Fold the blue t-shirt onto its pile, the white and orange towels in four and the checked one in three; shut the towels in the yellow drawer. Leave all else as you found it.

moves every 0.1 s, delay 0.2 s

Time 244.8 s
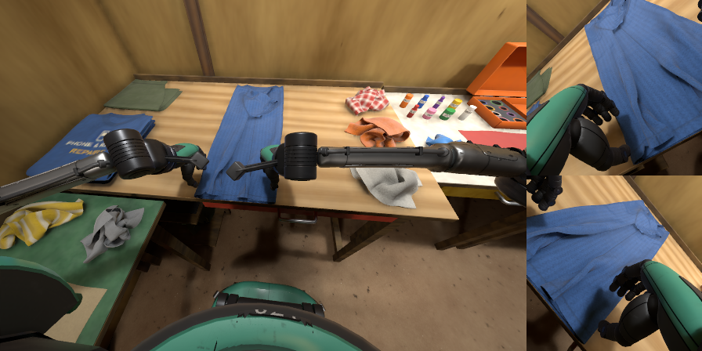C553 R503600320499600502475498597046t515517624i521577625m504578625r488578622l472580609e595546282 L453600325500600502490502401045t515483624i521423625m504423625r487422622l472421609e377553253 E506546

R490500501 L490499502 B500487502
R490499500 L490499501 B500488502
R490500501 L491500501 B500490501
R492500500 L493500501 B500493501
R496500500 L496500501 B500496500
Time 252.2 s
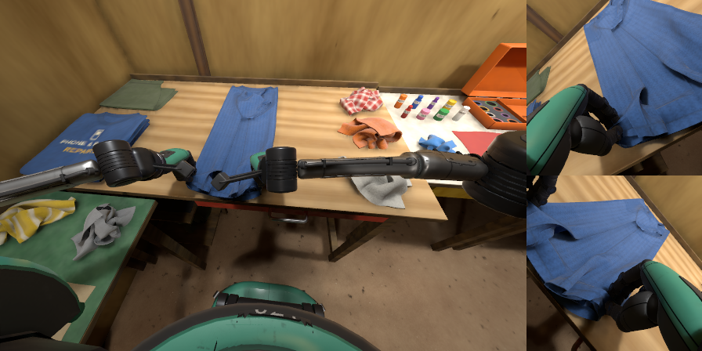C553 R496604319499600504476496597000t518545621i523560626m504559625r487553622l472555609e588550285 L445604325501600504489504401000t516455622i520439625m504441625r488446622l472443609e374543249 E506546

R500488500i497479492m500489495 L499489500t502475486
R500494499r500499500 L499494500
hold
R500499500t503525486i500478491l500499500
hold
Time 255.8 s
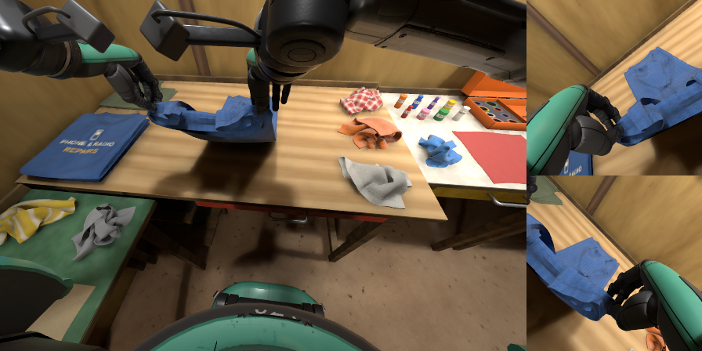C553 R498549322497598520485480597000t518545622i523560626m504559626r487552622l472554609e588526287 L444549329502598519489519402000t517455622i522439626m504441625r488447622l472444609e373534249 E506546

hold
hold
hold
hold
hold
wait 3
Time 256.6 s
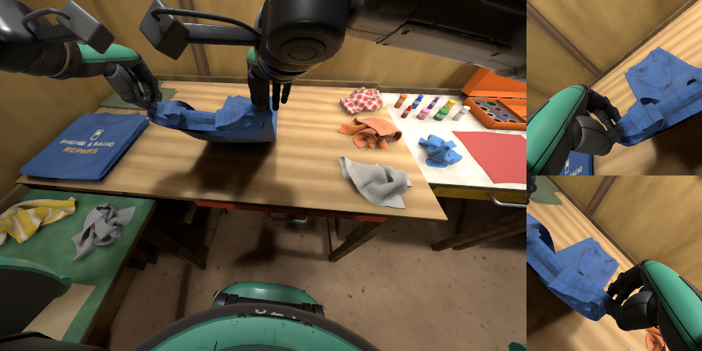C553 R498549322497598520485480597000t518545622i523560626m504559626r487552622l472554609e588524287 L444549329502598520489520403000t517455622i522439626m504441625r488447622l472444609e373532248 E506546

hold
R500497498499501500500 L500497498499500500500
R500494496498501500500 L500494496498500500500
R499490493496500500500 L499490493496499501500
R498487490494499499500 L499487491494499501500
R498484488493500499500 L499484489493500501500
R498482487492500499500 L499482487492501501500
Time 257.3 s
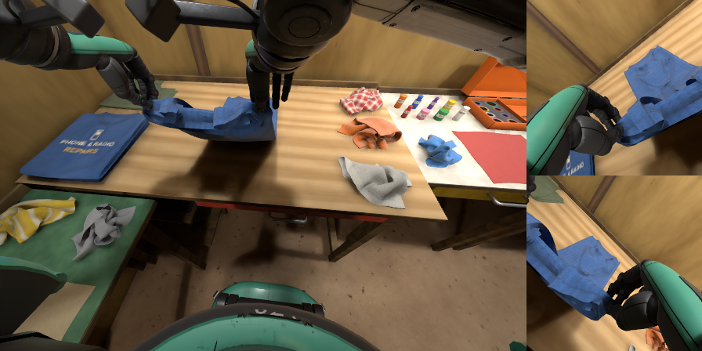C553 R498546320497599515486485598000t518545622i523560626m504559626r487552622l472554609e587523287 L444546327502599515490515402000t517455622i522439626m504441625r488447622l472444609e374537252 E506546

R499482488492500499500 L499483487492500501500
R499484489493500499500e495484499 L499485489493500501500e507497517
R499489492495500499500e498483497 L499489492495500501500e503494509
R500492495497500499500e500486497 L499492495497500501500e501493504
R500496497 L500496497498500500500
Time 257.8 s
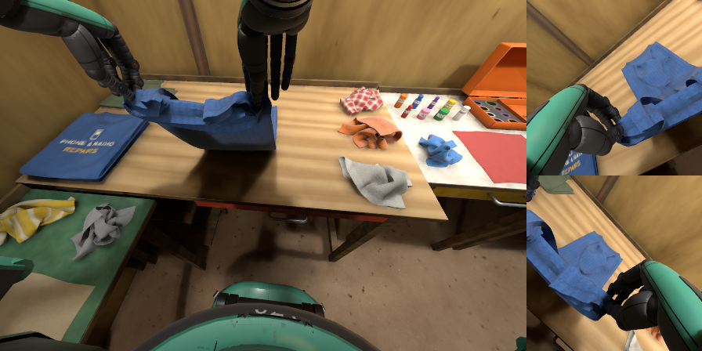C553 R497538313499600502486498599000t518545622i523560626m504559626r487552622l472554609e583517287 L443538320500600502490502401000t517455622i522439626m504441625r488447622l472444609e378541263 E506546

L500499499499500500500
R500500500
hold
L500499500
hold
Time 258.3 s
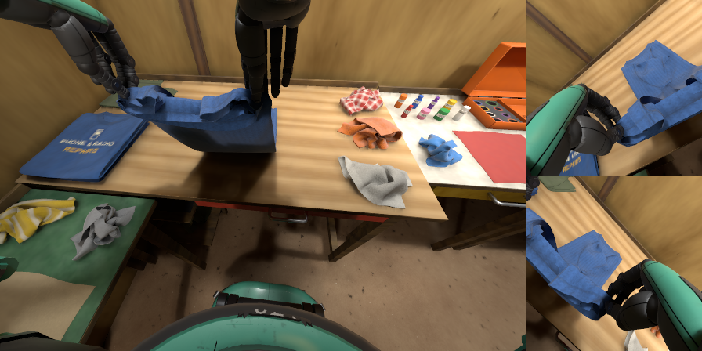C553 R497537312500600500485500599000t518545622i523560626m504559626r487552622l472554609e583514286 L443537319500600500489500401000t517455622i522439626m504441625r488447622l472444609e379539264 E506546

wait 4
B503500500
B509500500
B516500500
B523500499
B530500499
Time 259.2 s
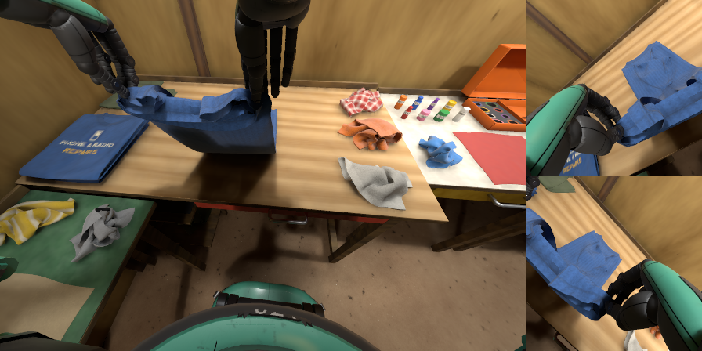C553 R497536312500600501485499599000t518545622i523560626m504559626r487552622l472554609e583514287 L443536319500600500489500401000t517455622i522439626m504441625r488447622l472444609e379539265 E506546

B535500499
B537500500
B537500500
B537500499
B535500499
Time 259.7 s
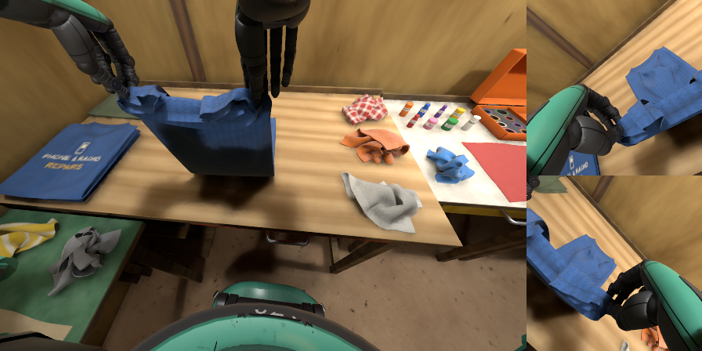C553 R497537312500600500485500599000t518545622i523560626m504559626r487552622l472554609e583514284 L443537319500600500489500401000t517455622i522439626m504441625r488447622l472444609e379539262 E506546

B530500499
B525500500
B518500500
B511500500
hold
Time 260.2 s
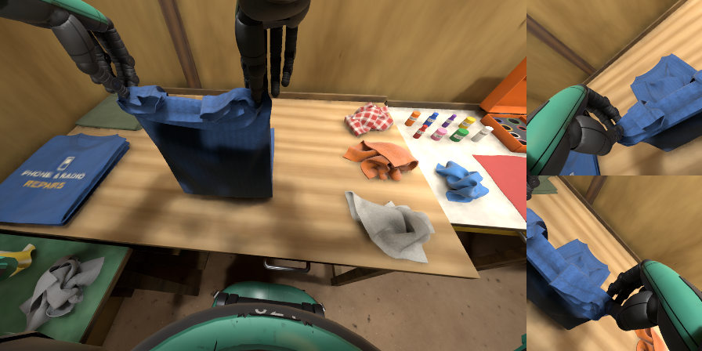C554 R497537312500600500485500599000t518545622i523560626m504559626r487552622l472554609e583514285 L443537319500600500489500401000t517455622i522439626m504441625r488447622l472444609e379539263 E506546

hold
hold
hold
hold
hold
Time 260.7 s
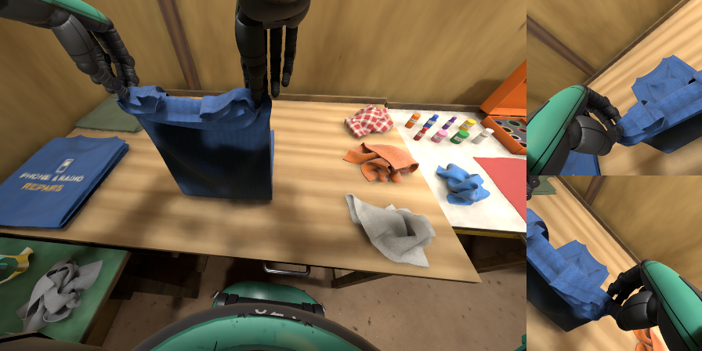C553 R497537312500600500485500599000t518545622i523560626m504559626r487552622l472554609e583514287 L443537319500600500489500401000t517455622i522439626m504441625r488447622l472444609e379539265 E506546

R500502502 L500502502
R501506505 L501506504
R502512510501500500500 L501512509501500500500
R502516515 L501516514502500500500
R502520518502500500500 L502519517
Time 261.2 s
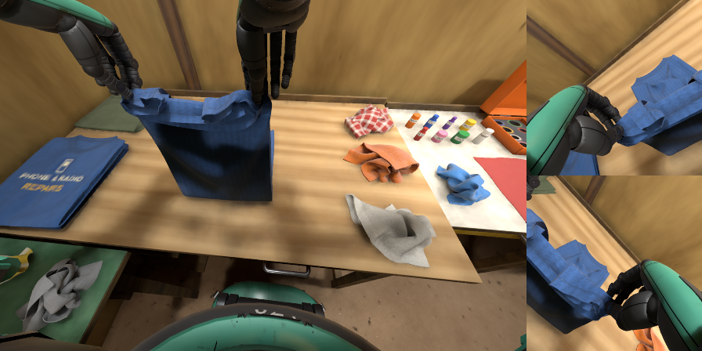C553 R497539314500600500485500599000t518545622i523560626m504559626r487552622l472554609e583515287 L443539321500600500489500401000t517455622i522439626m504441625r488447622l472444609e379539264 E506546

R502522520 L502521518502500500500
R502523520502500501500 L502523519
R503522520502500501500 L502523519502500499500
R503523519502500500500 L502522519502500499500
R502522520502500500500 L502522518503499500500
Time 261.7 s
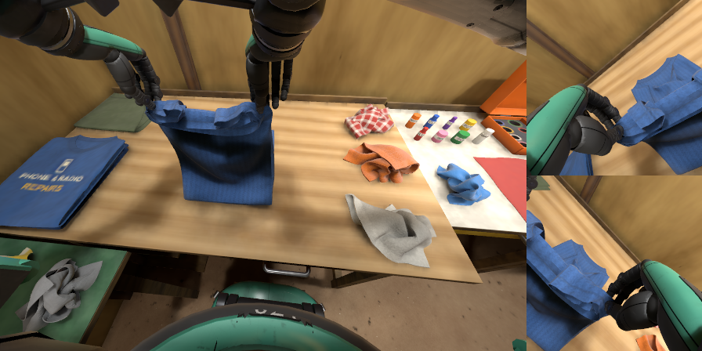C553 R498550324499600503485497599000t518545622i523560626m504559626r487552622l472554609e585521287 L444550330500600503489503401000t517455622i522439626m504441625r488447622l472444609e379542263 E506546

R502522520502500500500e502509500 L502523518
R503523520502500500500e502510500 L502522519502500500500
R503523520502500501500e502510500 L502522519502500500500i498521492
R502523520502500501500 L502523519502500500500
R502522520502500500500 L502522519502500499500
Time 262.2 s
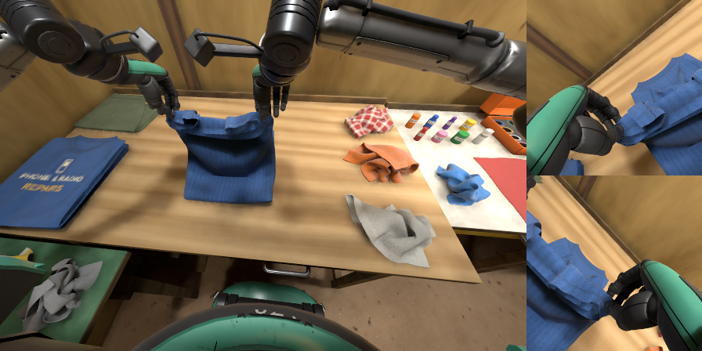C553 R499562335499600506485494599000t518545622i523560626m504559626r487552622l472554609e587527288 L445562341500600506490506401000t517455622i522439626m504441625r488447622l472444609e380547264 E506546

R502522519502500500500 L502522518502500499500t503474486l501501500
R503523519 L502523518502500500500r500501500
R502522520501501500500 L502523519m500510496
R502523520500502500500 L503523519500500500500
R502523520499502500500 L503523519499500500500
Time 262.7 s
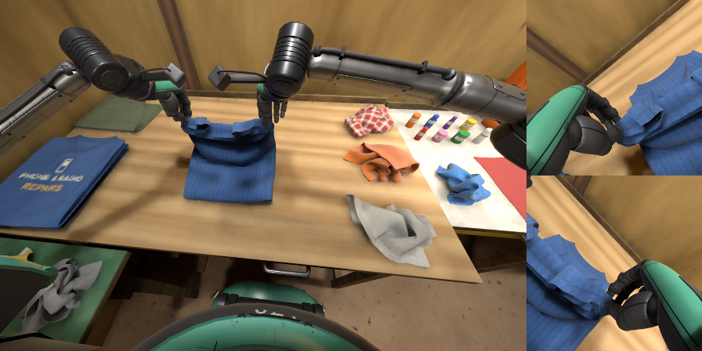C553 R500574346499600508485492599000t518545622i523560626m504559626r487552622l472554609e586533288 L446574351501600509490509401000t517455622i520439626m504442625r488447622l473445609e383553266 E506546

R503524519498502500500 L502523518498500500500i500522491
R502523519498502500500e491507503 L502523518498500500500
R502523519499502500500e491506503 L502523519
R502522520499502500500 L502523519499499501500t501473485l500501500
R503524519498502500500 L502523518498500501500
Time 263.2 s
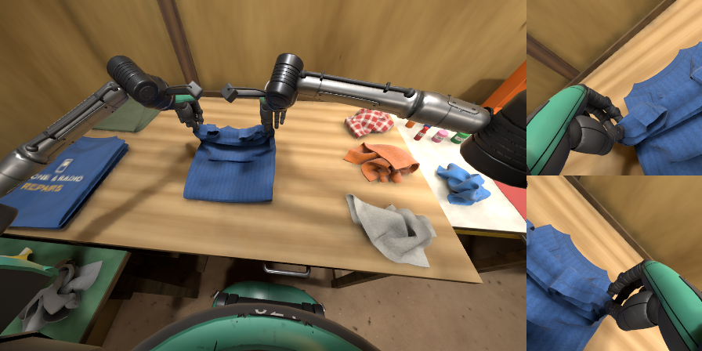C553 R501587357499600505489495599000t518545622i523560626m504559626r487552622l472554609e582539290 L447587362501600506490506401000t519455622i525440626m504443625r488448622l473445609e389560271 E506546

R502523519498502500500 L503522518498500500500
R502523520499502500500 L503522519499500500500
R502523519499502500500 L502522519499500500500
R503521517499502500500 L502521517499500500500
R502518515499502500500 L502519514499500500500
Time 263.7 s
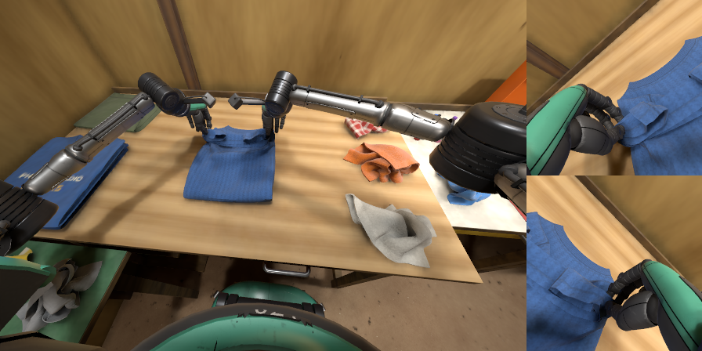C553 R502600367500600502492498600000t518545622i523560626m504559626r487552622l472554609e575544291 L449600372500600502490502401000t519456622i525441626m504443625r488448622l473446609e396565277 E506546

R501513512499501500500 L501514510499500500500
R501509507 L500508507
R501504503500501500500 L500503503
hold
L500500500
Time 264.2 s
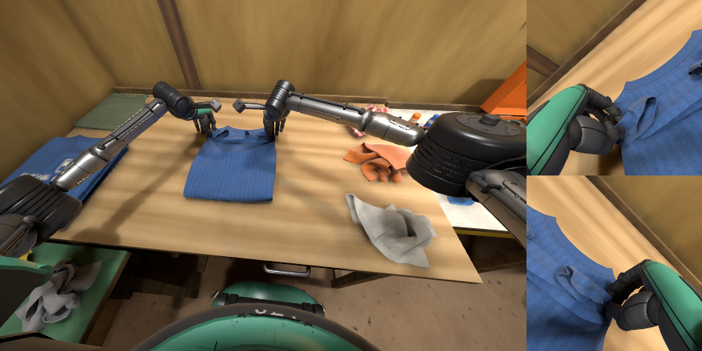C553 R503608373500600500494500600000t518545622i523560626m504559626r487552622l472554609e569548292 L449608378500600500490500401000t519456622i525441626m504443625r488448622l473446609e402568281 E506546

hold
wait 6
R500500501t501522488i497481492m501491495r500502500l500501500 Lt500477488i495517493m501507497r500499500l499498500
R500500502501500500500t499504497i497494497m500500498r500508500l499508501 L501500501501500500500t498495497i495506497m500498499r499491501l498490501
R499501502502500500500t498483502i498508499m500511499r500520501l500516500 L501501502502500500500t496516502i497492499m500487500r500483500l498484501
R499501501502500500500t498475503i498512499m500513500r500517500l500517500 L501502502502500500500t497524502i498487499r500481500l501483500e499498500
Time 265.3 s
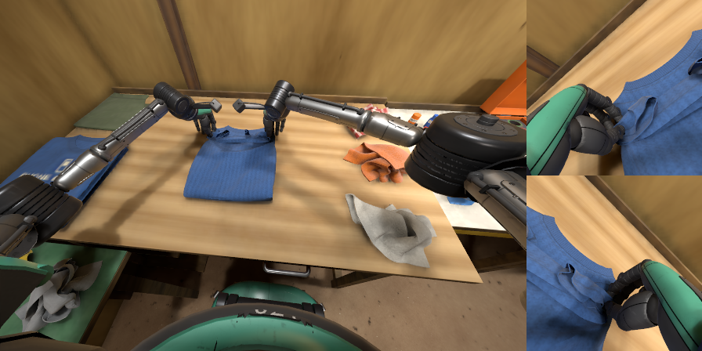C553 R503608374500600500495500600000t518545622i523561626m504559626r487552622l472555609e568548292 L449608378500600500490500401000t519456622i524440626m504443625r488447622l472445609e402568281 E506546

R499501501502500500500t498473503i499514500m500514501r501510499l501510500 L501501502502500500500t497527502i499485500m500485500l501488499
R500501502503500500500t499485501i500508500m500507500r500506499l501508499 L501500502502500500500t498522500i499491500m500493500r500493500l501492499
R500502502t499495500m500502500 L502501501502500500500t499514499i500497500
R499501502502500500500 L502502501502500500500t500509500
R499501502502500500500 L501502502502500500500t500500501i500499500r500502500l501501500
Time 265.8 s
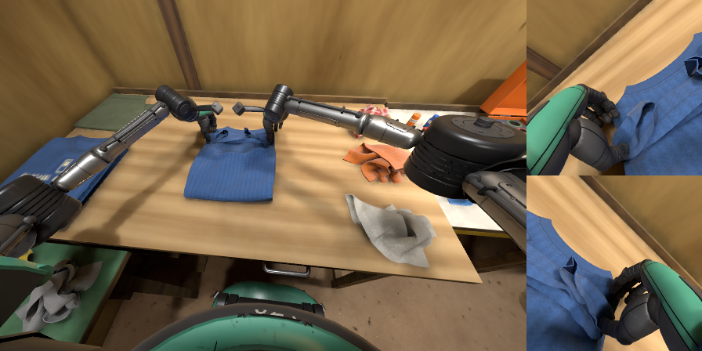C553 R503609375500600504495496600039t515519624i521574625m504574625r488571621l472573609e568549292 L450608379500600504490504401042t514483624i521426625m504426625r487427622l472425609e402568281 E506546

R499501502502500500500 L501501502503500499500t501488500i500502500m500501500r500504500l501504500
R500501502503500500500 L501501501t502477497i500507499m500504499
R499501502i500499500 L501501501502500500500t503469494i500512498m500506499l500503500
R499502502502500500500t501501500 L501501502502500500500t502478495r500502500
L501501502502500500500t499513503i500495501m500497501r500496500l500496500
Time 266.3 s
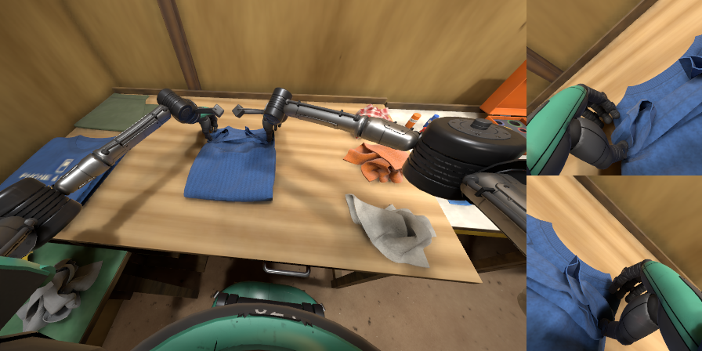C553 R502609377500600508495492600039t514519624i521574625m504573625r487573622l473576609e568550292 L451609380501600508490508401029t515473623i521430624m504428624r487430622l473428609e402569280 E506546

Lt498525505i500491502
Lt498528505i500491502
Rt501501500 Lt499519501
Lt500513500i500499500
Lt500508500
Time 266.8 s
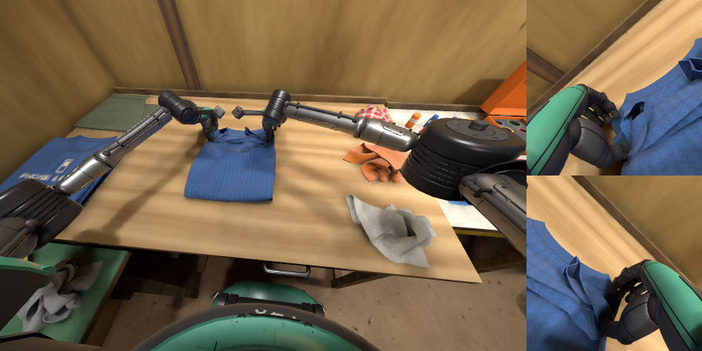C553 R502610377500600509495491599038t515520624i521573625m504573625r487573622l473576609e568550292 L451609381501599510490510401040t514482625i521427625m504427625r487426622l473424609e402569280 E506546

Lt501504500
Rt500501500 Lt501500500
Lt501498500
Lt501496500
Lt501495500
R500500501 L500501501t500495500
R500500503501500500500 L501501502t500495500
R500500505e497497501 L501501505t500495500
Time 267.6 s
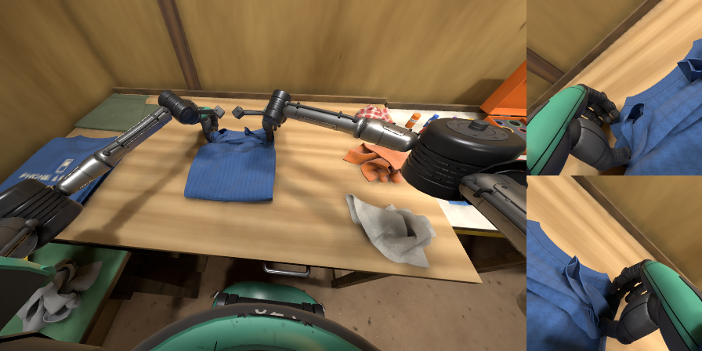C553 R502610377500600509495491599038t515520624i521573625m504573625r487573622l473576609e568550292 L451609381501600510490510401043t515485625i521427625m504427625r487426622l473424609e402569280 E506546

R500501507 L501501507501500500500t501495500
R500501509501500500500 L502501508
R499501509 L502501509502500500500t501496500
R500500510501500500500 L502501511
R500500511502500500500 L502501511
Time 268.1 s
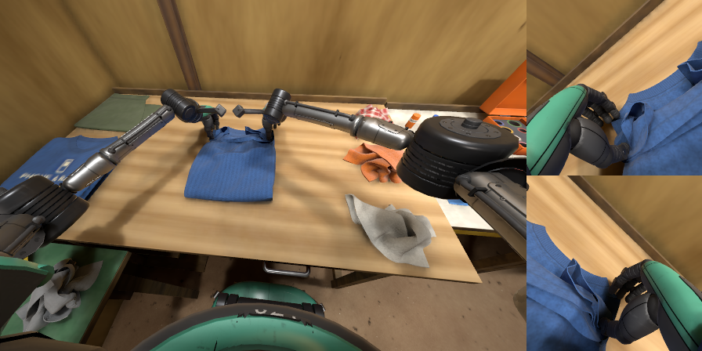C553 R502610381499599511495489599038t515520624i521573625m504573625r487573622l473576609e566550293 L452610384501599510490510401038t515480625i521427625m504427625r487426622l473424609e404570282 E506546

R499501510 L502501511501500500500
R500501510501500500500 L502502510502500500500
R500501511501500500500 L502502510
R499501511 L502502510502500500500t500499499
R499501510501500500500 L502502510
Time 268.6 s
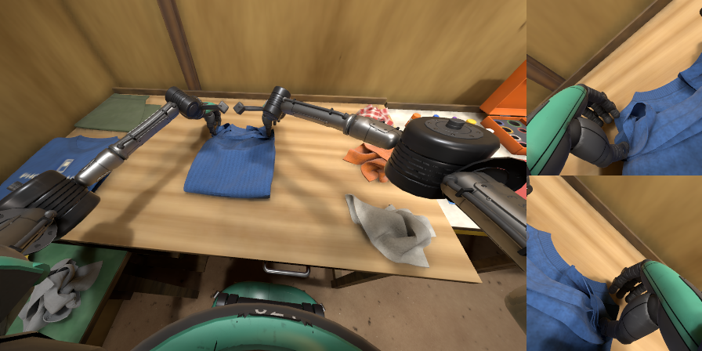C553 R502610386499599513495487599038t515520624i521573625m504573625r487573622l473576609e561550293 L453610390501599513490513401037t515479625i521427625m504427625r487426622l473424609e408570285 E506546

R499500509502500500500 L502502510
R500500507t500501501 L501502508501500500500
R500500505 L501502505
L501502503501500500500
Rt500501500
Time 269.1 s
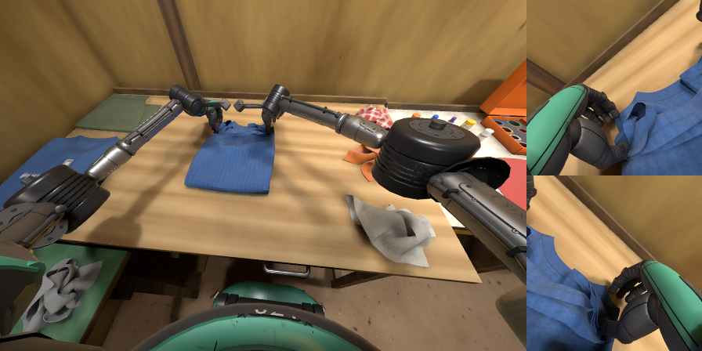C553 R501610391499599514495486599038t515520625i521573625m504573625r487573622l473576609e556550293 L454610394501599514490514401038t515479624i521427625m504427625r487426622l473424609e411569287 E506546

R500501501
Rt500501499
Lt500499501
hold
hold
L499502500t501499500
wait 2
R500498500 L499500500
R501494500 L499497499
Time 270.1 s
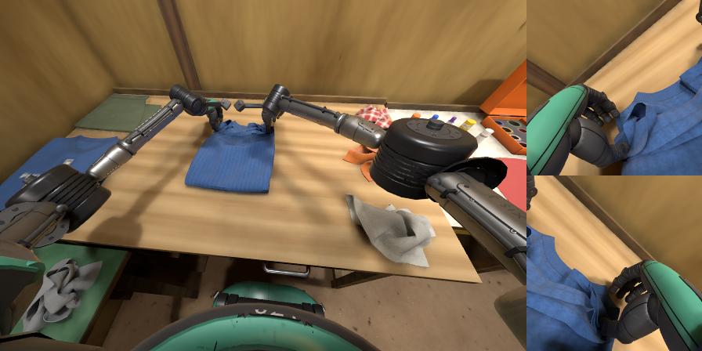C553 R501610391500599515495485599038t515520624i521573625m504573625r487573622l473576609e555551293 L454609395501599514490514402037t515479625i521427625m504427625r487426622l473424609e412569288 E506546

R502489499 L498491499
R503485498 L497486498t500501500
R504482496t500499500 L495482495t500501500
R505480493500499500500t500497500i500503500m500503500r500503500l500503500e518489501 L493481491500499500500t500503500i500498500m500497500r500498500l500498500
R508481489500496500500t500492500i500507500m500507500r500507500l500506500e525488500 L490482485500496500500t500507500i500493500m500493500r500493500l500493500
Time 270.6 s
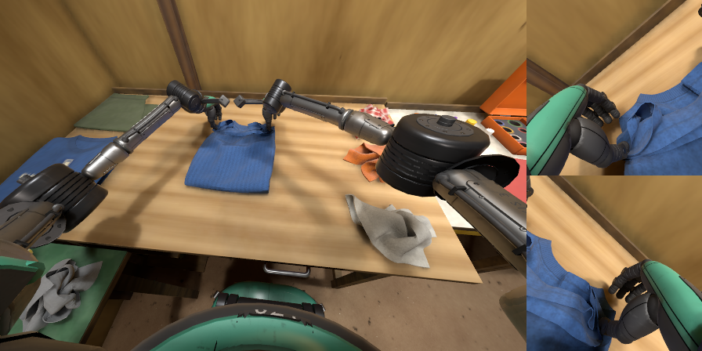C553 R502606390500599515495485599037t515521624i521573625m504573625r487573622l473576609e558549293 L453606394501599514490514402037t515479624i521427625m504427625r487426622l473424609e411568287 E506546

R511484485499493500500t500493500r500507500 L487484479499493500500
R512484483498491500500l500504500 L485486474499492500500
R513485481498490500500i500502500 L484487470499492500500e476494483
R514485481499489500500 L483487469498491500500t500501500
R514485480499490500500 L482487469498491499500
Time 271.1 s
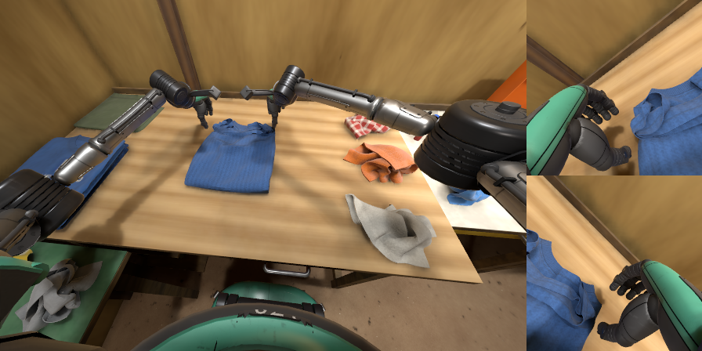C553 R507597384498599514486486598051t515514624i521579625m504580625r487580622l472582609e571544292 L447597385500599514499514401050t515486624i521420625m504420625r487419622l473418609e402567282 E506546

R513485480498490500500 L483487469498491499500
R513486481498490500500 L483488468498491500500
R513486481498490500500 L482487469498491500500
R513486481498490500500 L482488470498492500500
R512486482499491500500 L484488472498492500500
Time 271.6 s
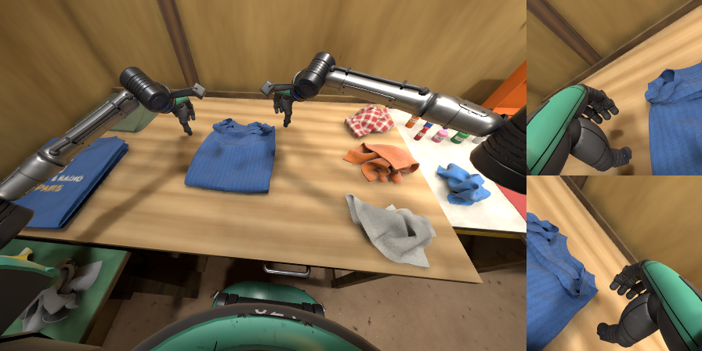C553 R514589374496599512468488594052t515513624i521580625m504580625r487581621l472582609e587541287 L438590368499599512515512402052t515486624i521420625m504420625r487419622l473417609e390562272 E506546

R511488484499492500500 L486490475498493500500
R508492489499494500500 L490492481499495500500
R505495493499496500500 L494495488499496500500
R503497497 L497498495
hold
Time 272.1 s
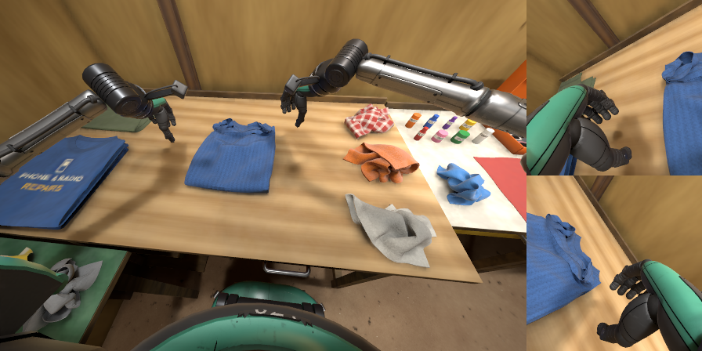C553 R520582365495599510454489588052t515513624i521580625m504580625r487581621l472582609e597539281 L430585354497599510528511405052t515486624i521420625m504420625r487419622l473417609e382555263 E506546

hold
hold
hold
Lt500506500i500492499m500497500r500499500
Lt499522499i500476496m500484499r500491499l499496499
Lt499537492i500461488m500469494r500479497l499485496
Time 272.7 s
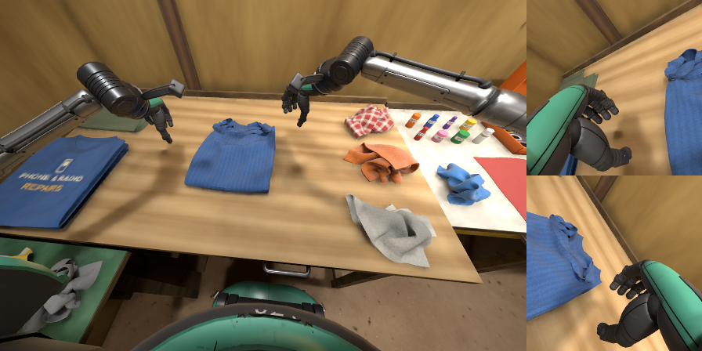C553 R521582364495599509452490587052t515513624i521580625m504580625r487581621l472582609e598538281 L429584353497600509530510405052t515487625i521420625m504420625r487419622l473417609e381555262 E506546

Lt500540486i500462485m500461488r500461488l499475490
Lt499529485m500465485r500461485l498467480
Lt498516488i500487491r500472486l499476483
Lt501506494m500490493l499486488
Lt501503496r500495496l499492491
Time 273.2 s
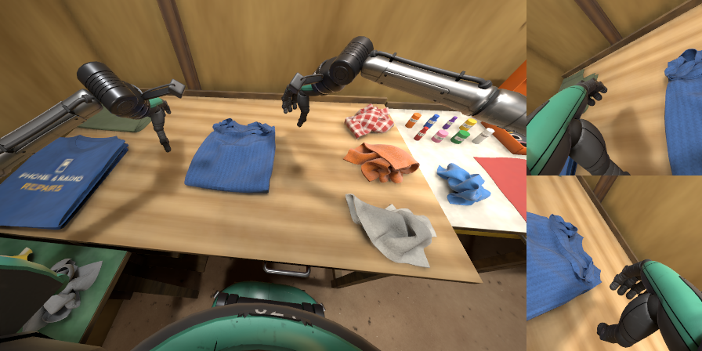C553 R521582364495599509452490587052t515513624i521580625m504580625r487581621l472582609e598538281 L429584353497600509530510405096t514532612i521375610m503376613r487378610l471387596e381555262 E506546

Lr500498499
R502499499 L502500500500498500500i500499500
R505499498500501500500e503495498 L506502500500496500500
R509498496500502500500 L511504501500492500500
R513496495500502500500 L516505502499488499500
